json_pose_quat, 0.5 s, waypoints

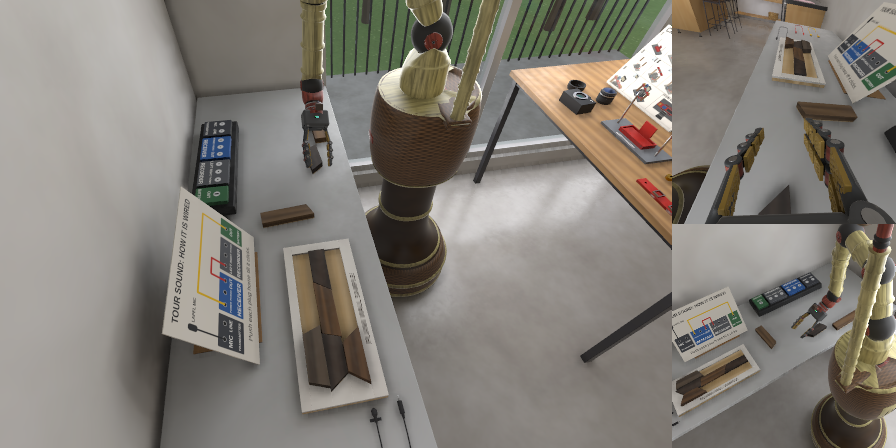R 423 138 105, 3 81 -58, 98 9 17, 64. Base. Camera 528 1132 960, -11 -63 -77, -99 16 0
{"arm": {"position": [0.423, 0.138, 0.105], "rotation": [0.280, -0.570, -0.682, -0.363], "gripper": 0.064}, "base": [0.000, 0.000, 0.000]}

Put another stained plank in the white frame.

{"arm": {"position": [0.425, -0.004, 0.074], "rotation": [0.287, -0.563, -0.687, -0.358]}}
